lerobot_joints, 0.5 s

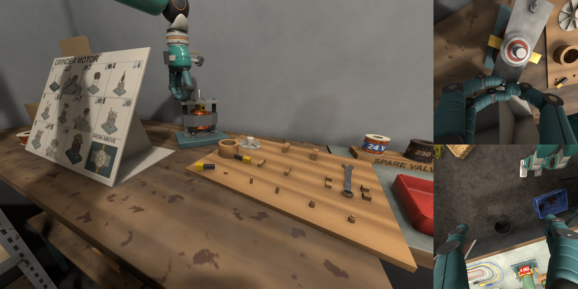R joints 78 111 -53 131 113 -88 -47, 304 -358 195, 0 0 -100, 0 100 0, 126, tips 0 -75 146, 12 74 147, -12 74 147. L joints 102 94 -96 89 -73 81 -85, 452 486 139, 0 0 -100, -13 -99 0, 0, tips 0 7 129, 12 -14 131, -12 1 127. Torso joints 471. Base. Head 44 23. Camera 174 65 199, 66 65 -38, 70 -71 0
{"right_j1.pos": 78.4, "right_j2.pos": 110.6, "right_j3.pos": -53.2, "right_j4.pos": 131.2, "right_j5.pos": 112.9, "right_j6.pos": -88.3, "right_j7.pos": -46.8, "right_grip.pos": 100, "right_thumb_x.pos": 0.0, "right_thumb_y.pos": -74.9, "right_thumb_z.pos": 145.6, "right_index_x.pos": 11.5, "right_index_y.pos": 73.6, "right_index_z.pos": 146.7, "right_middle_x.pos": -11.5, "right_middle_y.pos": 73.6, "right_middle_z.pos": 146.7, "left_j1.pos": 102.0, "left_j2.pos": 94.4, "left_j3.pos": -96.4, "left_j4.pos": 89.0, "left_j5.pos": -73.3, "left_j6.pos": 80.5, "left_j7.pos": -84.7, "left_grip.pos": 0, "left_thumb_x.pos": 0.0, "left_thumb_y.pos": 7.2, "left_thumb_z.pos": 129.4, "left_index_x.pos": 11.5, "left_index_y.pos": -13.6, "left_index_z.pos": 131.2, "left_middle_x.pos": -11.5, "left_middle_y.pos": 1.1, "left_middle_z.pos": 127.2, "t1.pos": 471.2, "forward.pos": 0.0, "left.pos": 0.0, "turn_left.pos": 0.0, "pan.pos": 44.4, "tilt.pos": 22.6}

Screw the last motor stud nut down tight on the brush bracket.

{"right_j1.pos": 78.4, "right_j2.pos": 110.6, "right_j3.pos": -53.2, "right_j4.pos": 131.1, "right_j5.pos": 112.9, "right_j6.pos": -88.3, "right_j7.pos": -46.7, "right_grip.pos": 100, "right_thumb_x.pos": 0.0, "right_thumb_y.pos": -74.9, "right_thumb_z.pos": 145.6, "right_index_x.pos": 11.5, "right_index_y.pos": 73.6, "right_index_z.pos": 146.7, "right_middle_x.pos": -11.5, "right_middle_y.pos": 73.6, "right_middle_z.pos": 146.7, "left_j1.pos": 100.5, "left_j2.pos": 94.3, "left_j3.pos": -94.7, "left_j4.pos": 88.5, "left_j5.pos": -73.6, "left_j6.pos": 81.0, "left_j7.pos": -103.8, "left_grip.pos": 0, "left_thumb_x.pos": 0.0, "left_thumb_y.pos": -12.0, "left_thumb_z.pos": 113.0, "left_index_x.pos": 11.5, "left_index_y.pos": 8.6, "left_index_z.pos": 118.0, "left_middle_x.pos": -11.5, "left_middle_y.pos": 10.1, "left_middle_z.pos": 119.6, "t1.pos": 471.1, "forward.pos": 0.0, "left.pos": 0.0, "turn_left.pos": 0.0, "pan.pos": 44.4, "tilt.pos": 22.6}
